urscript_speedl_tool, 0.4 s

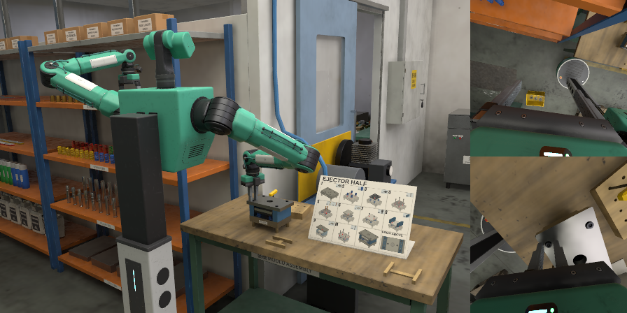R 65 627 1877, -1 100 0, 85 0 52, 21. L -536 131 2058, 0 100 0, 82 0 -58, 110. Base. Camera 773, -1 22 98, 100 4 0

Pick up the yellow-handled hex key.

speedl(in_tool([0.008, 0.016, -0.060, 0.00, -0.01, 0.09]), a=5) # right
rq_move(207) # right
speedl(in_tool([0.000, 0.000, 0.000, 0.00, 0.00, 0.00]), a=5) # left
rq_move(0) # left
set_base([0.000, 0.000, 0.000])
